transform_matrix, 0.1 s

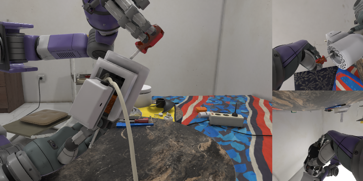R 702 109 241, 55 46 70, -41 88 -26, 76, tips 23 4 124, 21 95 126, 5 94 125, -12 93 122. L 758 163 396, 66 28 -69, -41 91 -3, 19, tips 15 -29 124, 23 -64 125, 6 -63 125, -10 -43 55. Camera 960 -124 375, -60 77 -23, 79 62 2
right matrix: 0.729 -0.406 0.551 0.702 0.139 0.876 0.461 0.109 -0.670 -0.260 0.696 0.241; gripper: 0.076; thumb: 0.023 0.004 0.124; index: 0.021 0.095 0.126; middle: 0.005 0.094 0.125; ring: -0.012 0.093 0.122
left matrix: -0.627 -0.407 0.665 0.758 -0.299 0.913 0.276 0.163 -0.720 -0.026 -0.694 0.396; gripper: 0.019; thumb: 0.015 -0.029 0.124; index: 0.023 -0.064 0.125; middle: 0.006 -0.063 0.125; ring: -0.010 -0.043 0.055

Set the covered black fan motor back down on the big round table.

right matrix: 0.730 -0.405 0.550 0.702 0.140 0.877 0.460 0.109 -0.668 -0.259 0.697 0.243; gripper: 0.061; thumb: 0.019 0.063 0.106; index: 0.021 0.056 0.123; middle: 0.004 0.074 0.123; ring: -0.012 0.084 0.122
left matrix: -0.685 -0.592 0.426 0.762 -0.416 0.797 0.438 0.169 -0.598 0.123 -0.792 0.392; gripper: 0.004; thumb: 0.018 -0.045 0.119; index: 0.022 -0.054 0.122; middle: 0.006 -0.058 0.123
